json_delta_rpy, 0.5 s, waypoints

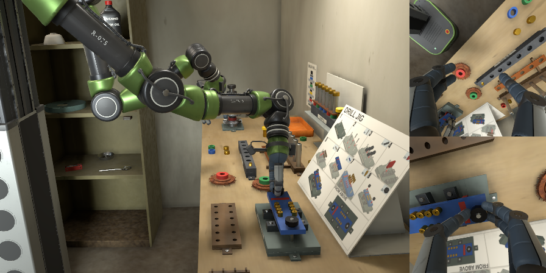R 625 -78 80, 0 0 -100, 14 99 0, 19, tips 0 -19 144, 12 15 146, -12 20 147. L 482 298 201, 0 0 -100, 77 64 0, 78, tips 0 48 146, 12 -47 147, -12 -47 147. Base. Camera 410 -1038 531, 2 96 -29, 100 -3 -4

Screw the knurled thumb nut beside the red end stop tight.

{"right": {"position": {"x": 0.1, "y": 0.1, "z": 0.1}, "rotation": {"roll": -0.1, "pitch": 0.0, "yaw": 0.1}, "grip": 0.34, "thumb": {"thumb_x": 0.0, "thumb_y": -11.5, "thumb_z": 0.9}, "index": {"index_x": 0.0, "index_y": 14.6, "index_z": 0.4}, "middle": {"middle_x": 0.0, "middle_y": 10.6, "middle_z": 0.2}}, "left": {"position": {"x": -0.1, "y": 0.2, "z": -0.1}, "thumb": {"thumb_x": 0.0, "thumb_y": 0.0, "thumb_z": 0.1}, "middle": {"middle_x": 0.0, "middle_y": -0.3, "middle_z": 0.0}}, "base": {"forward": -0.4, "left": 0.2, "turn_left": 0.0}}
